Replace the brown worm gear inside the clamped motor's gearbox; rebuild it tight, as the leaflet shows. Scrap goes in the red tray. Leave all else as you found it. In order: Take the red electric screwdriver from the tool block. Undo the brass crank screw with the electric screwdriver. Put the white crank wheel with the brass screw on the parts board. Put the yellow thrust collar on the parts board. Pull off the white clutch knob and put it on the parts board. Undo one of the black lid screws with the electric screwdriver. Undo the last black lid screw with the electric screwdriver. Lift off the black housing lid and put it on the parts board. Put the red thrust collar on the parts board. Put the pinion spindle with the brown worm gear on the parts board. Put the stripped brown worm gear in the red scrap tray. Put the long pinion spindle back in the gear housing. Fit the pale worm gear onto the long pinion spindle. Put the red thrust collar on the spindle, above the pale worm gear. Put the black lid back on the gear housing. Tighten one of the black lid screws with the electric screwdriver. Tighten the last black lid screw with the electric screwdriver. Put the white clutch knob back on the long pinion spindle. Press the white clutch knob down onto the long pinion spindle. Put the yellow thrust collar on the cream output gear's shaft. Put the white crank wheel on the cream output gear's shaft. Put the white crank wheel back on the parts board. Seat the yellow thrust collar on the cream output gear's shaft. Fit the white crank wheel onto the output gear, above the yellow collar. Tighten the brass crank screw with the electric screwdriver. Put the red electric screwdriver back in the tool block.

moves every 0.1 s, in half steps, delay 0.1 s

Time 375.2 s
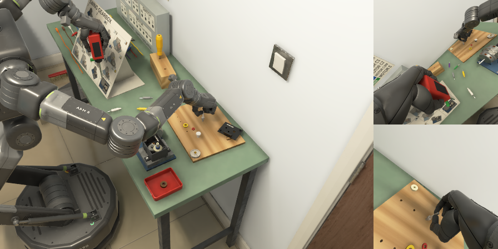C546 R528735489506600503586493551000t518536605i519553608m507544565r490541557l479540552e465679407 L424678516500600500407500464036t515481624i521430625m504430625r488432621l473433609e379624584

R491470496
R481456487r500501499l500501499
R472444481
R455436466
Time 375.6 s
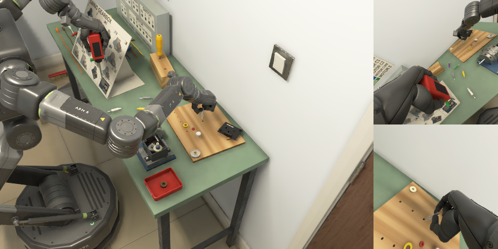C546 R526730488506600503586493551000t518537606i519553608m507545563r490542557l478541551e464677404 L424678516500600500407500464036t515481624i521430625m504430625r487432621l473433609e379624584

R439436455e480464435
R423452439
R412470431
R405490426
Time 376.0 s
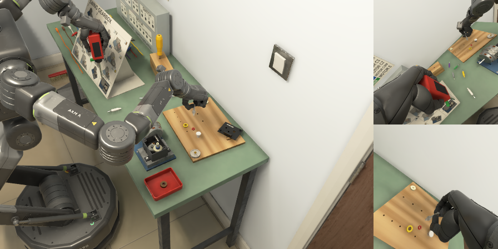C546 R516718479507600504586492551000t518537606i519553608m507545563r490542556l478542551e460671392 L424678516500600500407500464036t515481624i521430625m504430625r487433621l473433609e379624584

R405496426
R405498426
R404498424
R409500430
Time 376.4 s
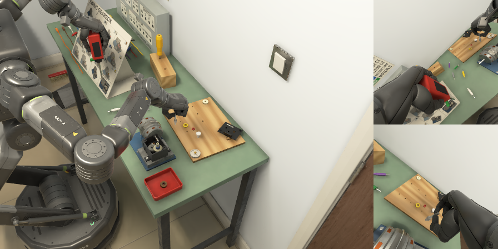C546 R498717464507600504586492551000t518537606i519553608m507545563r490542556l478542551e449666375 L424678516500600500407500464036t515481624i521430625m504430625r487433621l473433609e379624584

R421502438
R439508455
R458514469
R477516486
